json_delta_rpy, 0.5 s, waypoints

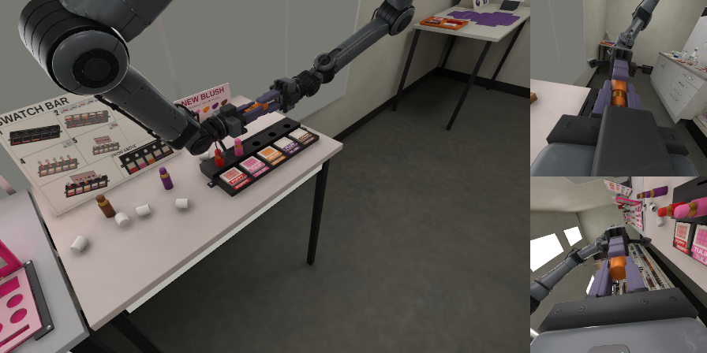R 219 119 206, 0 100 0, 0 0 -100, 26. L 219 146 205, 1 -100 0, -100 -1 0, 26. Base. Camera -345 612 598, 56 -49 -67, -68 -73 -4

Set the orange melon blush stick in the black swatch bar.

{"right": {"position": {"x": -0.2, "y": -0.1, "z": -0.1}, "rotation": {"roll": 0.1, "pitch": 0.1, "yaw": 0.1}, "grip": 0.49}, "left": {"position": {"x": 0.3, "y": -0.1, "z": 0.0}, "rotation": {"roll": -0.2, "pitch": 0.0, "yaw": 0.2}, "grip": 0.01}, "base": {"forward": -0.1, "left": 0.0, "turn_left": 0.0}}
